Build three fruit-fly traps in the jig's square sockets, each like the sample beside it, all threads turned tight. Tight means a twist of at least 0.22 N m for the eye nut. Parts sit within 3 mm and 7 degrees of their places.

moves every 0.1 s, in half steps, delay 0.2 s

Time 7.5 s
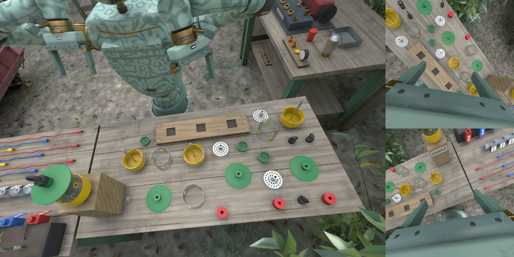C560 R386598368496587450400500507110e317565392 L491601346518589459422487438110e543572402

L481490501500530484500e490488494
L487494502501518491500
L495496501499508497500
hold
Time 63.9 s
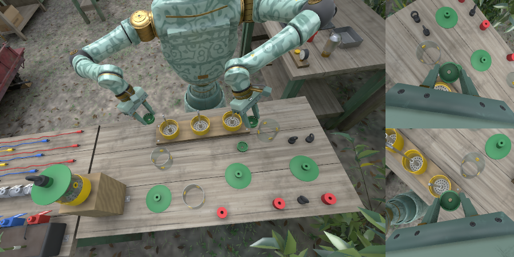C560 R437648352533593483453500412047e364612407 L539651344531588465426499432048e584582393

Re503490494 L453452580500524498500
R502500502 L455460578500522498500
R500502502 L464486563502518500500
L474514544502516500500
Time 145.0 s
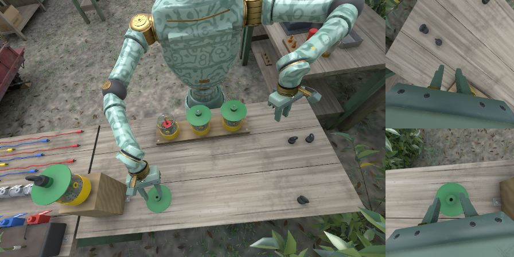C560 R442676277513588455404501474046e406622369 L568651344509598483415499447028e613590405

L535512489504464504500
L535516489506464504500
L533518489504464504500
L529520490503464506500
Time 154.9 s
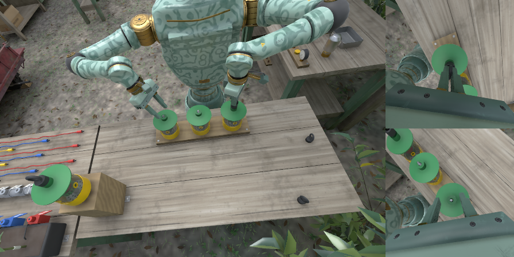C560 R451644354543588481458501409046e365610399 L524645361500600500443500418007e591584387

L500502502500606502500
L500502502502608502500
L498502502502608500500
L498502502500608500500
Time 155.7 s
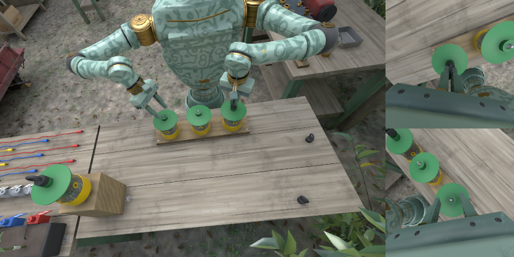C560 R451644354543588481458501409046e365610399 L524645361500600499417500556007e592600384

L498502504500606502500
R500498502 L500502504502606502500
L498502502502608500500
L498502502502608500500
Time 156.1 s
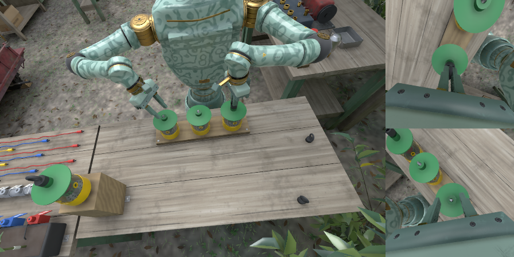C560 R451644354543588481458501409046e365610399 L524645361500600499480501598007e591608383

L500502504502586502540
L500502502502548502540
L500502502500518502524
L500500500500506500500
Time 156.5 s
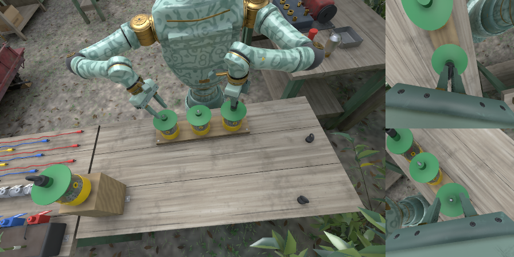C560 R451644354543588481458501409046e365610400 L524645362500600500554500584040e588616382

hold
hold
hold
hold
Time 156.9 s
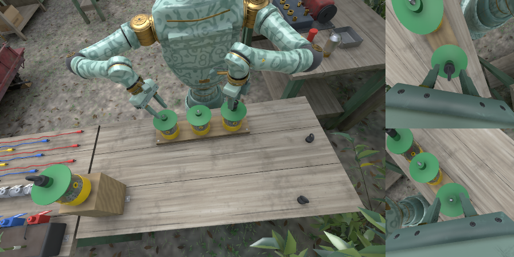C560 R451643354543588481458501409046e365610400 L524645361500600500557500582049e588616382

hold
L500498502500454500500
L500498502500406500500
L500498500500386500500e512464503
L500500500500386500500
L500500500500388500500
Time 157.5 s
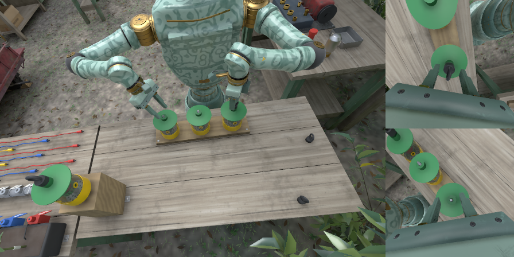C560 R451644354543588481458501409046e365610400 L524645361500600500528500596049e590613383

L500498502500388500500
L500498502500388500500
L500498500500386500500
L502498500500388500500
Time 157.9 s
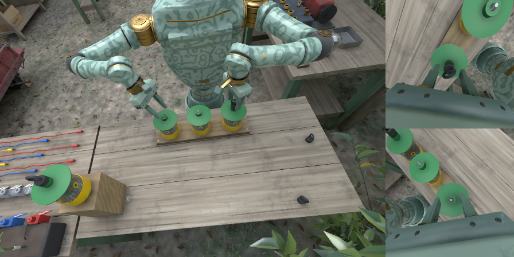C560 R451644354543588481458501409046e365610400 L524645361499600500448500585049e591604384

L502498500500388500500
L500498502500388500500
L500498500500388498500
L500500500500388500500
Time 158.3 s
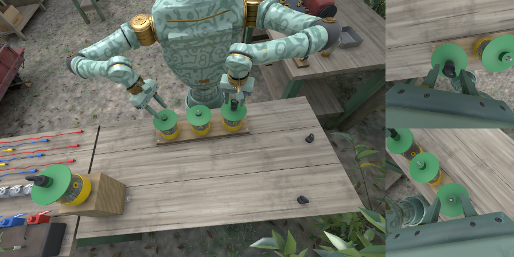C560 R451644354543588481458501409046e365610400 L524645361499600500402499518049e592595385

L500500500500386500500
L502498502500388500500
L500498502500388500500
L500498502500388500500
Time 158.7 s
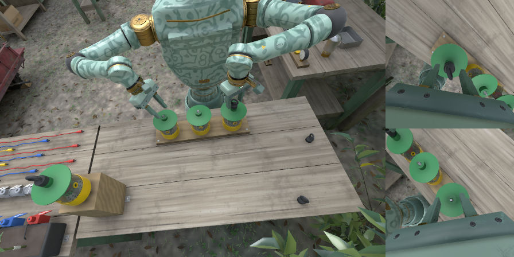C560 R451644354543588481458501409046e365610400 L524646361500600500420499440049e592586387

L500498500500386500500
L502498500500386500500
L502498500500386500500
L500498502500388500500
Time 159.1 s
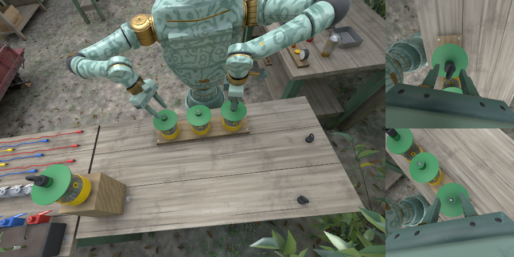C560 R451644354543588481458501409046e365610400 L524645361500600500491500400049e590578389

L500498502500388500500
L500498500500388500500
L500498500500388502500
L500498500500388502500e485474511
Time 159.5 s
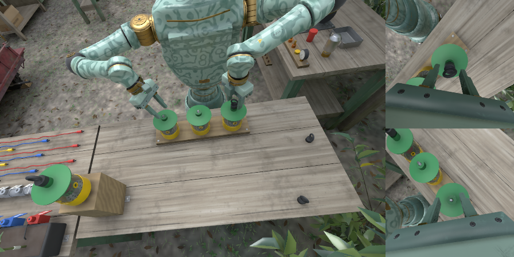C560 R451644354543588481458501409046e365610400 L524645362500600500575500434049e585566392

L500500502500388500500e496492504
L500500502500386500500e498498500
L500500502500388500500e500498500
L500498500500388500500e500500500
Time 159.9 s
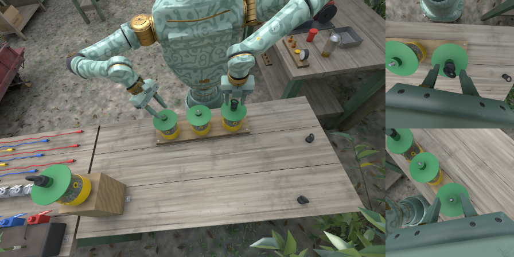C560 R451644354543588481458501409046e365610399 L524645361500600500600500501049e583563393

L500500500500394500460
L500500500500430500460
L500498502500468500460
hold
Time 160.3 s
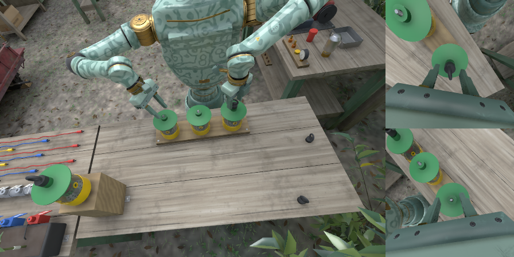C560 R451644354543588481458501409046e365610399 L524646361500600500568500573047e581562394

hold
L502498500500500500500
L502498500500500500497
hold
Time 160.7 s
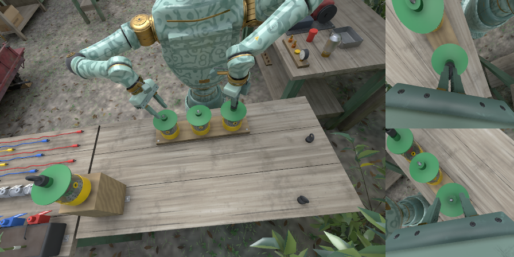C560 R451644354543588481458501409046e365610399 L524645361500600500557500582007e580560394

L500498502
hold
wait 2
L500498502500544500500
L498498502500590500500
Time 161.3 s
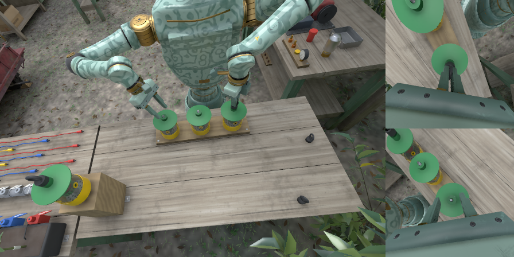C560 R451644354543588481458501409046e365610399 L524646361500600500557500582007e580560394

L500500500500610500500
L500500500500610500500
L500498502502610500500
L500498502502608500500
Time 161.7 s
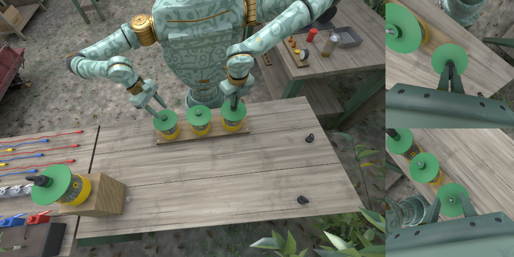C560 R451644354543588481458501409046e365610399 L524645361500600500594500533007e584566392

L500500502500610500500
L500500502500610500500
L500498502500610500500
L500500502502610500500
